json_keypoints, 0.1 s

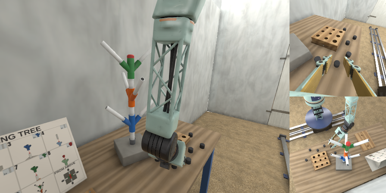R 765 -26 60, 18 -68 -71, -97 -26 0, 52. Camera 511 494 534, 63 -73 -27, -75 -66 1
{"arm": {"points": [743.2, 55.7, 144.5, 799.7, -16.7, 59.5, 730.4, -35.5, 59.7]}}

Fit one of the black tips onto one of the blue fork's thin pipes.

{"arm": {"points": [742.9, 55.7, 125.5, 799.7, -16.7, 40.5, 730.4, -35.5, 40.6]}}
